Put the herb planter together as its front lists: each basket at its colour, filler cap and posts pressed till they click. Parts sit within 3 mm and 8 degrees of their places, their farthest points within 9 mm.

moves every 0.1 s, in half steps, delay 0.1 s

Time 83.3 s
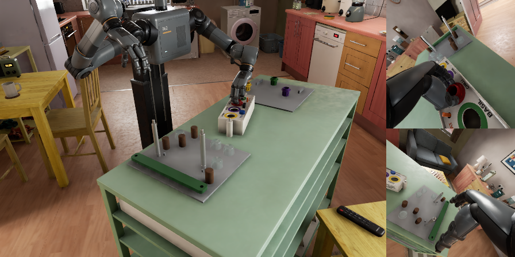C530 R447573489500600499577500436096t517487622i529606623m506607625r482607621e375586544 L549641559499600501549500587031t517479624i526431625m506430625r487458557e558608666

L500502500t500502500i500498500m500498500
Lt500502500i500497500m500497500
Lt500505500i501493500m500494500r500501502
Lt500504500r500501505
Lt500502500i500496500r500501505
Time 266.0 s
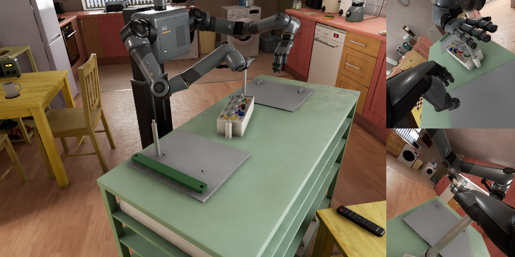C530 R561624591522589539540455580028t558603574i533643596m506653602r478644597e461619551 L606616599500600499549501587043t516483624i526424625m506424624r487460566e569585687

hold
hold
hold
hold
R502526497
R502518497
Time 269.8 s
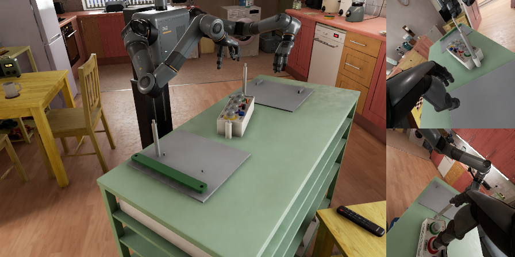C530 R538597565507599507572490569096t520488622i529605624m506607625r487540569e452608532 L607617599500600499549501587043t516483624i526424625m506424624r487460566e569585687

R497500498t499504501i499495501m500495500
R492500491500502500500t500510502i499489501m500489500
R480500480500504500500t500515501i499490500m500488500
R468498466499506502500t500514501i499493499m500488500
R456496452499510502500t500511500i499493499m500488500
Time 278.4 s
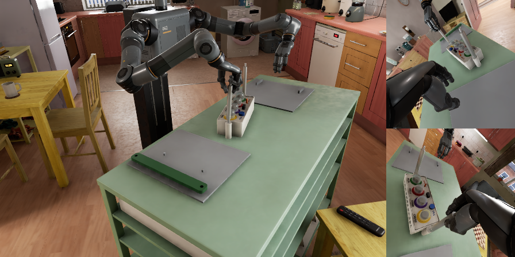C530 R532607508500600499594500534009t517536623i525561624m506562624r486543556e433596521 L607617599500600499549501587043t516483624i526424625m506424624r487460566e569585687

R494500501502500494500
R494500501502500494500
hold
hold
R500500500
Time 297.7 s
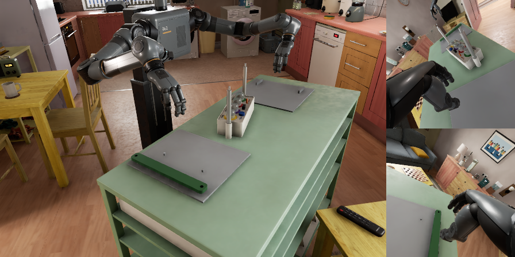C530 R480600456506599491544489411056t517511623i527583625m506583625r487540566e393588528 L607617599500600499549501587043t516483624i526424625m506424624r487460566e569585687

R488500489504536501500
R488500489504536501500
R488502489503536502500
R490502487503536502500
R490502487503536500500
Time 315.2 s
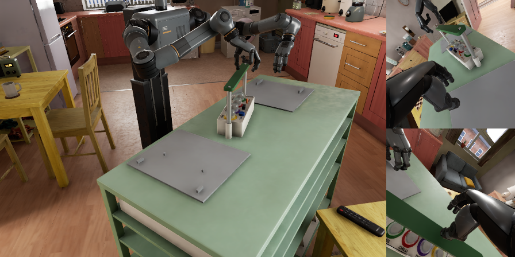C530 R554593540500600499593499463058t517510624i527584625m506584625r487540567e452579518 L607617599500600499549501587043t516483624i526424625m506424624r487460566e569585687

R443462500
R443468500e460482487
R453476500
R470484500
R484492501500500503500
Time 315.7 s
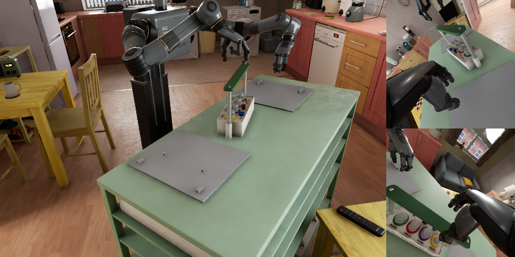C530 R540584540501600499593499463067t517505624i527589625m506589625r487540567e442576515 L607616599500600499549501587043t516483624i526424625m506424624r487460566e569585687

R494496501
hold
R500500500
hold
hold
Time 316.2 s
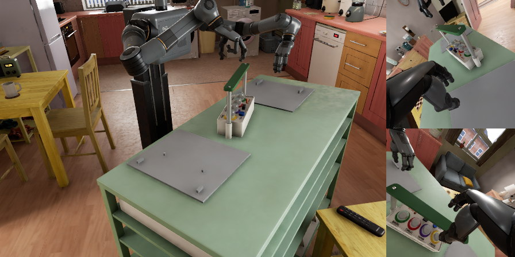C530 R539583540500600499593500463067t517505624i527589625m506589625r487540567e442576515 L607617599500600499549501587043t516483624i526424625m506424624r487460566e569585687

R500500500
hold
hold
hold
hold
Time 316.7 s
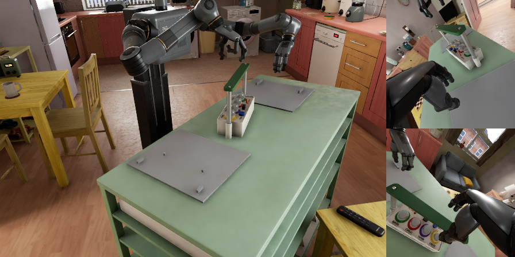C530 R539583540500600499593500463067t517505624i527589625m506589625r487540567e442576515 L607617599500600499549501587043t516483624i526424625m506424624r487460566e569585687

done
